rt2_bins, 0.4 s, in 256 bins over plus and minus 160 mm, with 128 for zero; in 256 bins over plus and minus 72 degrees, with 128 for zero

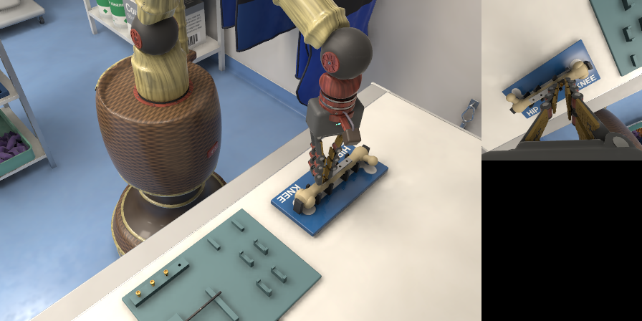R 616 -211 79, 1 0 -100, -74 -68 0, 14. Base. Camera 757 -825 730, -34 61 -72, 88 48 0

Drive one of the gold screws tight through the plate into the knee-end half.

0 127 127 128 127 128 142 228 128 128 128
